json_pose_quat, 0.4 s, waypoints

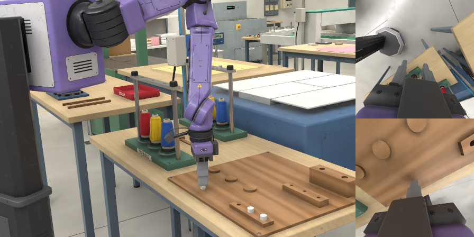R 242 -393 30, -1 0 -100, -74 -67 0, 0. L 359 331 360, 0 0 -100, 97 26 0, 41. Base. Camera -784 -1088 534, 77 58 -25, 59 -81 -6
{"right": {"position": [0.242, -0.393, 0.030], "rotation": [0.001, 0.914, -0.406, -0.003], "gripper": 0.000}, "left": {"position": [0.359, 0.331, 0.360], "rotation": [0.002, 0.610, 0.792, -0.001], "gripper": 0.041}, "base": [0.000, 0.000, 0.000]}

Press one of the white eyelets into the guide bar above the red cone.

{"right": {"position": [0.242, -0.394, 0.038], "rotation": [0.000, 0.914, -0.406, -0.005]}, "left": {"position": [0.360, 0.330, 0.361]}}
